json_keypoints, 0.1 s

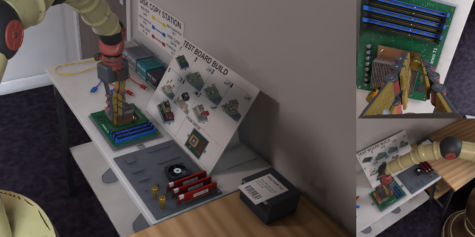R 584 504 78, 0 0 -100, -98 -18 0, 18. Camera 42 -562 830, 51 67 -55, 81 -58 4
{"arm": {"points": [583.5, 503.7, 198.4, 602.2, 507.0, 78.4, 565.0, 500.3, 78.4]}}

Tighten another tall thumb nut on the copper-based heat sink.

{"arm": {"points": [583.7, 503.2, 197.9, 608.9, 507.7, 78.0, 559.2, 498.7, 77.8]}}
